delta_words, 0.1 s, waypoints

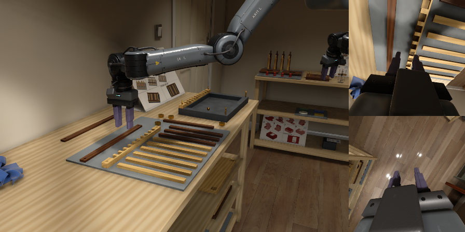R 814 325 1609, 9 94 34, 95 -18 24, 40. L -171 371 994, 0 100 0, 91 0 -41, 34. Base. Camera 469, 0 32 95, 100 0 0

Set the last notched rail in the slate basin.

R left 2 down 1 near 1 tipaway 0 L left 1 up 1 tipaway 0 B485467489
